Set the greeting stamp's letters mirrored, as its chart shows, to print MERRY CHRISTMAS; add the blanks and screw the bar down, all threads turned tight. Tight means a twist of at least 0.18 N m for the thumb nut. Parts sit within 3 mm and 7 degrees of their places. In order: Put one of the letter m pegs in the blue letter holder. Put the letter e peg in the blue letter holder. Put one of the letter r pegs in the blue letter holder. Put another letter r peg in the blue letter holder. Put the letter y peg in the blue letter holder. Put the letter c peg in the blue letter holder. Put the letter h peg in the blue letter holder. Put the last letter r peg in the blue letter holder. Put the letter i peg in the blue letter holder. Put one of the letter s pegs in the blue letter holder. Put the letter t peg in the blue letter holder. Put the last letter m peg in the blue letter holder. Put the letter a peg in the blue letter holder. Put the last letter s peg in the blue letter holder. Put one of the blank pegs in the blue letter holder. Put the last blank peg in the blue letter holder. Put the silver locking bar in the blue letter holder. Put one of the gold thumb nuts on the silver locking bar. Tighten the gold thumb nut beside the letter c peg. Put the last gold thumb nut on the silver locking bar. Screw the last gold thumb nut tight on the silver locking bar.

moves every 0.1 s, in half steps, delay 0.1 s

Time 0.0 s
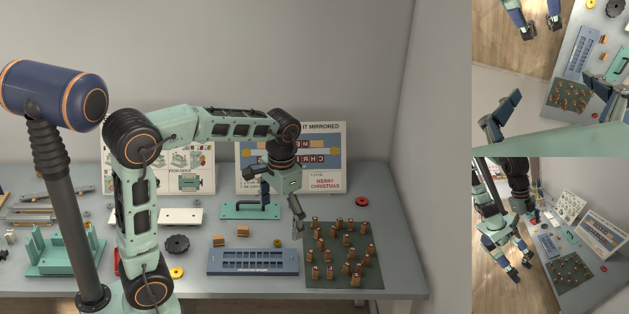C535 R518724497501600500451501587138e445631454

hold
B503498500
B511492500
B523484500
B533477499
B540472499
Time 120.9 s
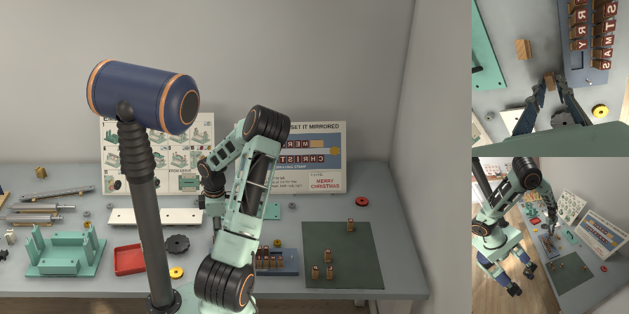C535 R472794559500600501508501400026e509663508

hold
hold
hold
R500496500
R500486500
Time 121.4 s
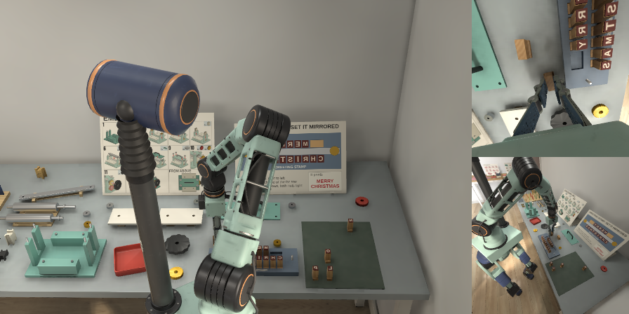C535 R472794559500600501508501400016e509663508

R500470500
R502444496500502500500
R505424491500506500500
R511426475500508500500
R519444462498508502500
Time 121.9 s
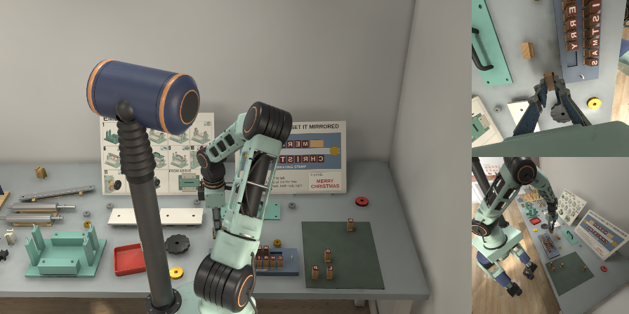C535 R472783558500600502506502400016e510656501

R529468447498510502500
R534492438498510500500
R527516445500508500500
R519534464500506500500e511502495
R512550481
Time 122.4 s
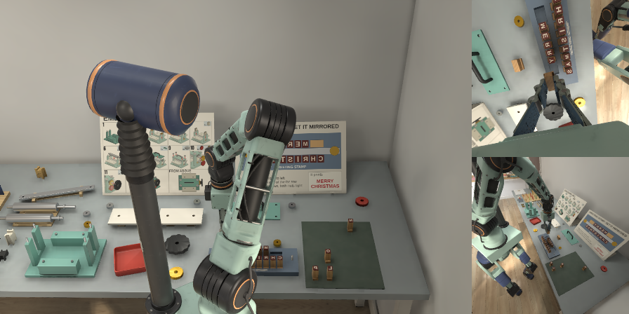C535 R479776545500600502497502400016e510646487

R503554494
R498544500
R500528500
R500512500
hold
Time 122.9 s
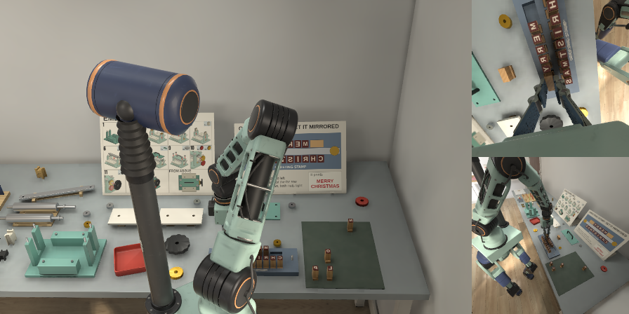C535 R480788542500600501496501400016e512651494

hold
hold
R500502500
R500504500
R500506500
R500510500
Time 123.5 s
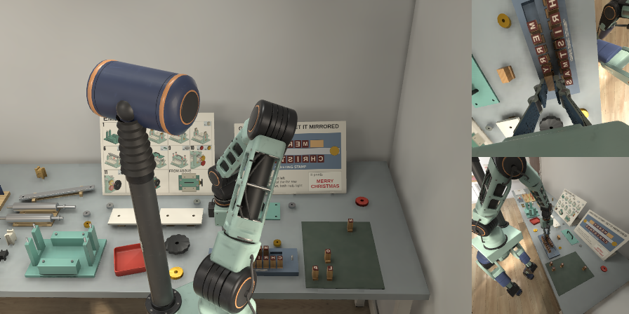C535 R481789542500600501496501400016e512652494

R500512500
R502512502
R500510502
R500508502
R500506500
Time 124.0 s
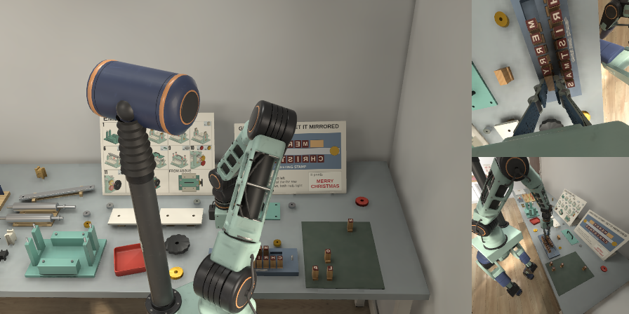C535 R481792542500600501496501400016e512653497

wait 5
R502502500
hold
hold
R502502500500500500510
R502502500500500500509
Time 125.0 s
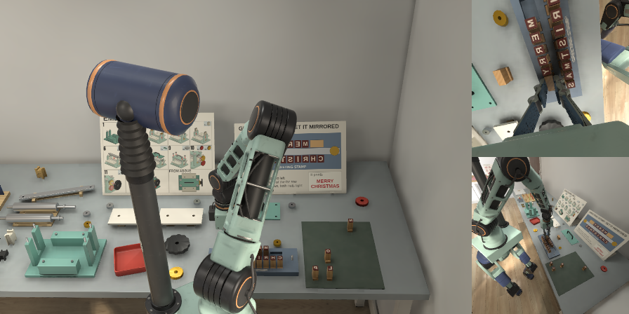C535 R481792542500600501496501400016e512653497

hold
hold
R498494500
R498482500
R500468500
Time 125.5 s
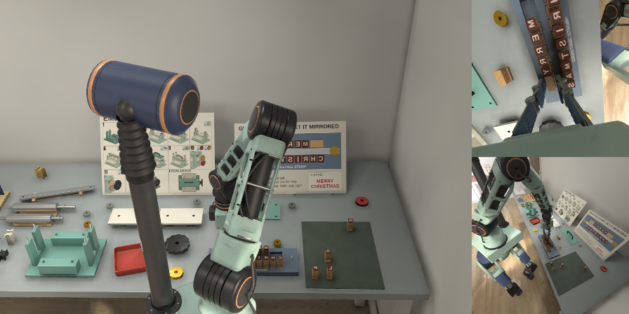C535 R481792543500600501496501400026e512653497

R502456502
R505454511
R516466536498504500500
R527480562498508500500
R536494585498512500500
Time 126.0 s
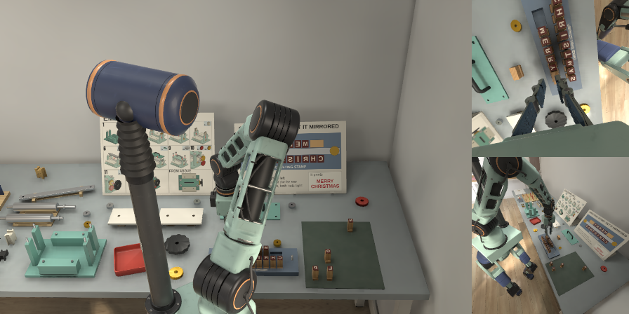C535 R483782548500600501494501400026e513650491

R539502593500514500500
R534512585502512500500
R527518562502508500500
R516520534
R506518517502502498500
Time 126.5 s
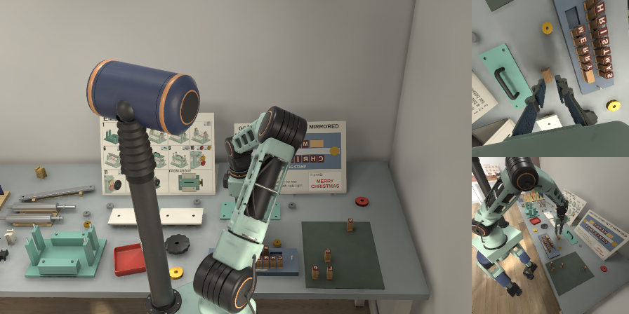C535 R492784568500600500484500401026e518660502

hold
R500502500
hold
R500500500
hold
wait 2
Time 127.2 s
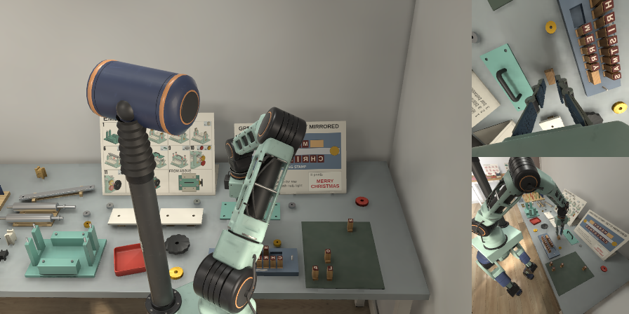C535 R492786569500600501484501401026e518662504

R500498500
hold
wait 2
R500510500500498500500
R500522500500496500500
R500532500
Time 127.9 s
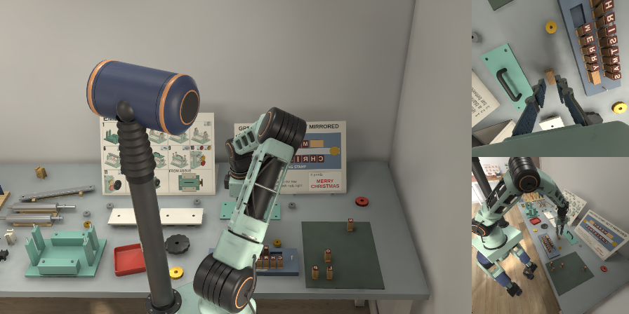C535 R492786569500600501484501401026e518662504

R500536498
R500532498
R500520500
R500510500
hold
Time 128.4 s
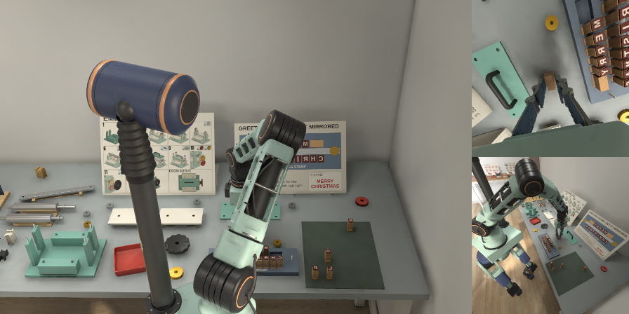C535 R492794569500600501486501401026e518666507

hold
hold
R500500500500500500483
hold
hold
hold
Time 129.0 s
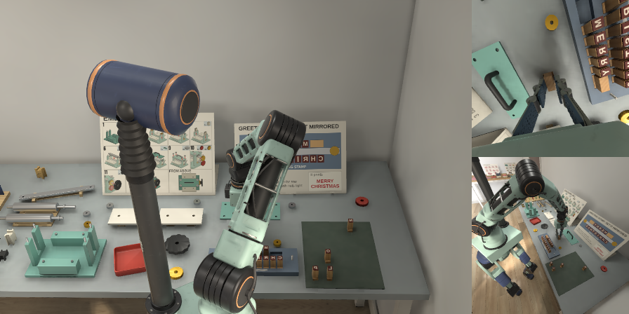C535 R492794569500600501485501401017e518667508

hold
hold
R500490500
R500472500
R505446495
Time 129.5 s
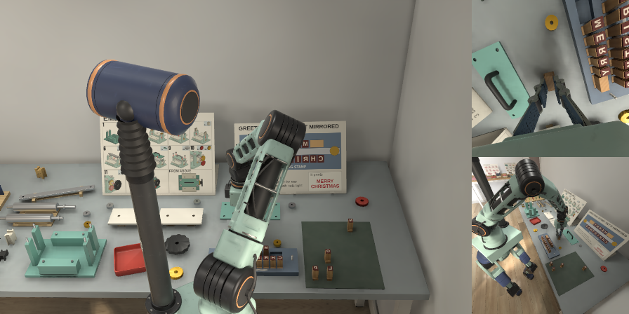C535 R492794569500600501485501401016e518666507

R514424484498498500500
R533422464498494500500
R556438438500492502500
R573464418500490502500
R582486407498490500500
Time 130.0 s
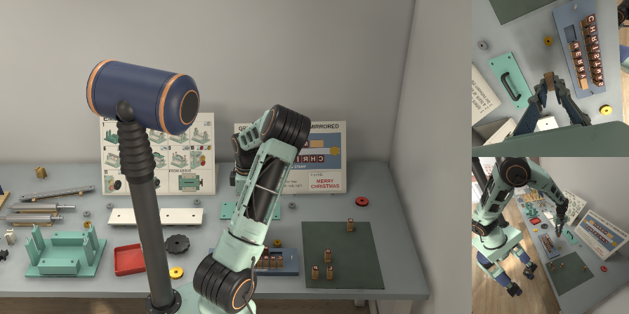C535 R499776562501600502489502401016e520654493

R575506415498492500500
R563518427498494500500
R544534451498496500500
R521554476
R505558493e522528531
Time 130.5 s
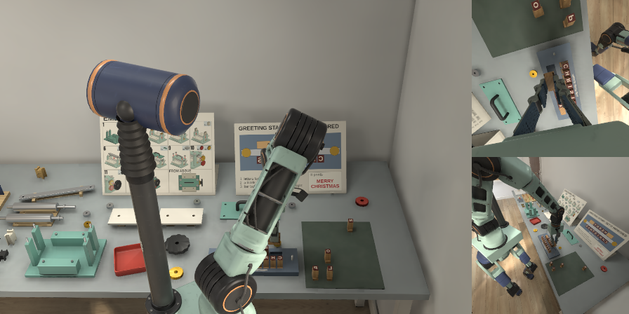C535 R517778541500600502496502400016e526648477

R500546500
R500524500
R500508500
hold
R500500500
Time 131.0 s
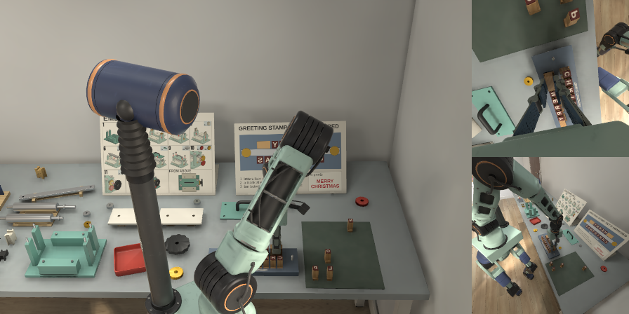C535 R518788541500600501496501400016e529653482

hold
R500502500
R500504500
R500506500
R500510500
R500512500
R500512502
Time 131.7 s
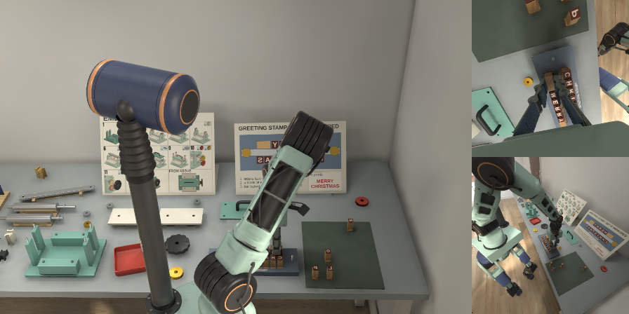C535 R518789541500600501496501400016e530654483

R500512500
R500510500
hold
hold
R500500500500500500510
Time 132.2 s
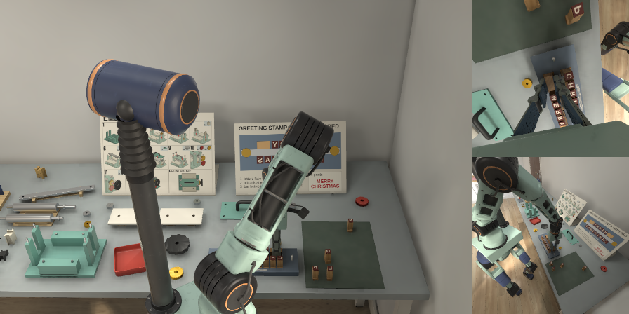C535 R518792541500600501496501400016e530655485

R500500500500500500509
hold
hold
hold
R500490500
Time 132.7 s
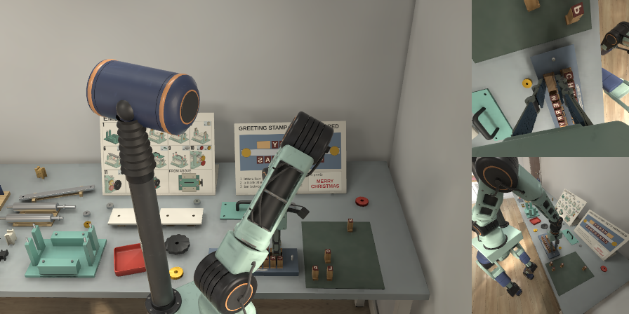C535 R518792541500600501496501400026e530655485

R500472500
R504452502
R511436505
R534438516
R567452532
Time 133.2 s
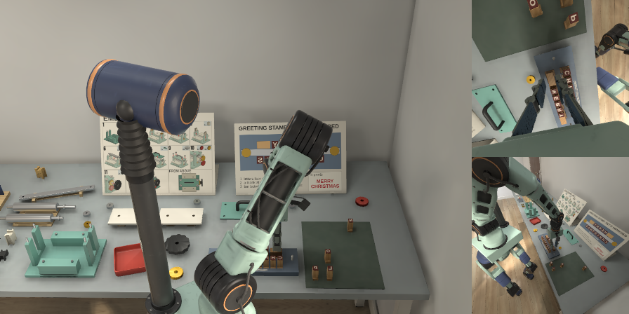C535 R519783541501600501496501400026e528651479

R593474548
R610490556
R614498556
R612500556
R603502551500500498500
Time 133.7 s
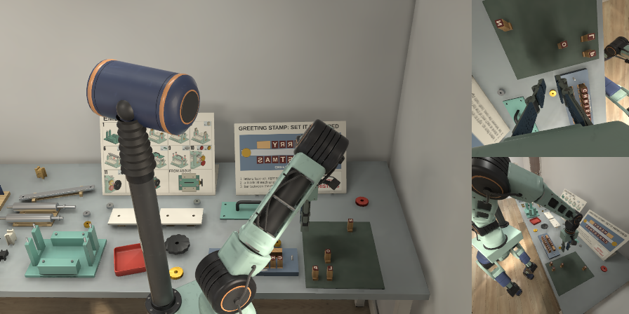C535 R540776552500600501496501400026e538658479

R587502543
R565502532
R540500519
R521500511
hold
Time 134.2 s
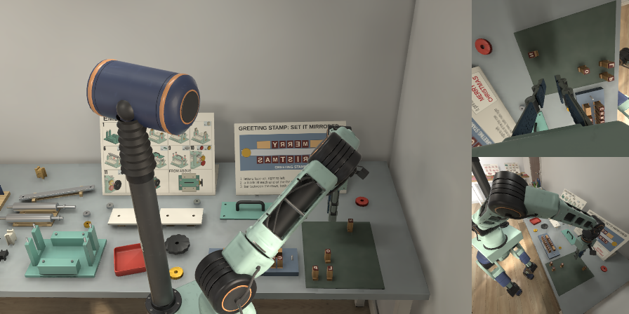C535 R564776563500600500496500400026e546670485

hold
hold
B500501501
B498504508
B495510521
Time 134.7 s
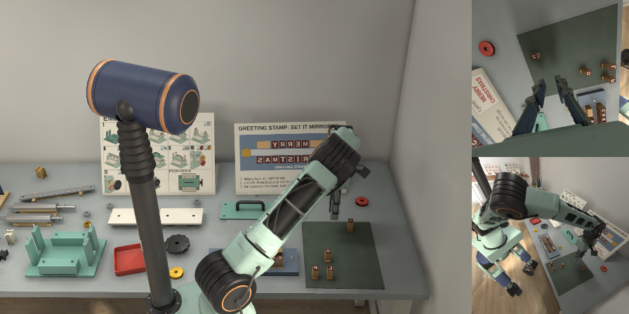C535 R565776564501600501496501400026e546670486

B491517536
B487523548
B484528559
B482530566
B481532570
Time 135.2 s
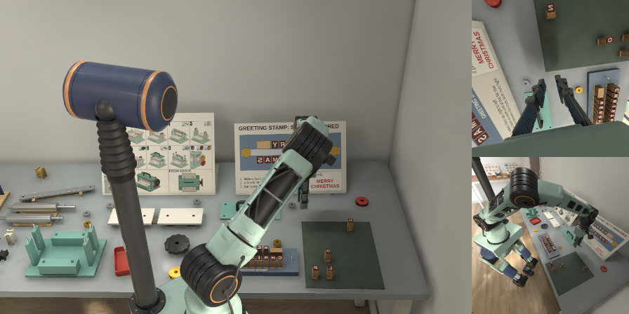C535 R536776581500600501510501401026e529670501

B481533570
B482532569
B483530565
B485526557
B488521547
